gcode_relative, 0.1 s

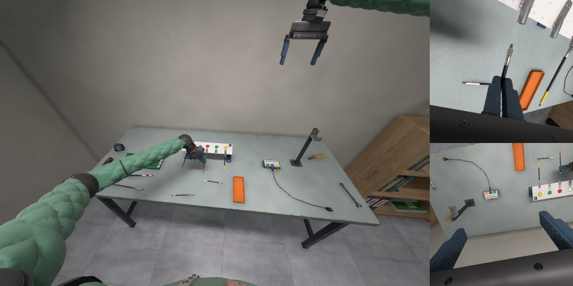R 800 -297 741, 0 0 -100, 0 100 0, 110. L 795 108 128, 1 -51 -86, 2 -86 51, 5. Camera 150 3 880, 74 3 -67, 4 -100 0

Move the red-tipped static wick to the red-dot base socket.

T1 G91 G1 X0.1 Y-0.3 Z-0.4
T2 G91 G1 X4.7 Y0.6 Z-0.2 A-0.7 B0.1 C-0.5 S0.0
